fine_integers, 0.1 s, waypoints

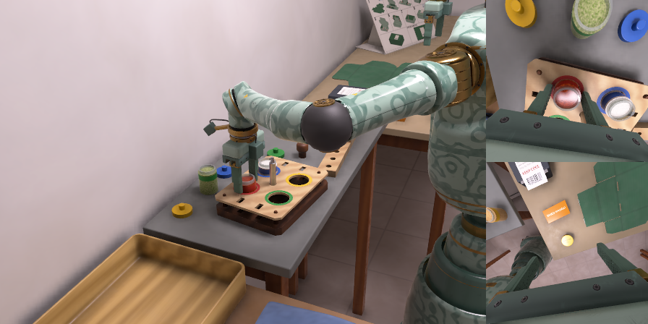R 382 -400 224, 0 -1 -100, 14 -99 1, 110. L 425 476 64, 0 0 -100, 15 -99 0, 55. Base. Camera -338 1256 705, 62 -63 -47, -73 -68 -5
38243,-40017,22409,31282,2255,-4,11000,42538,47622,6428,-31305,-2329,-34,5533,0,0,0

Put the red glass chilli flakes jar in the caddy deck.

38301,-39987,22306,31281,2281,136,11000,42503,47630,6435,-31356,-2282,-31,5985,3,12,-5
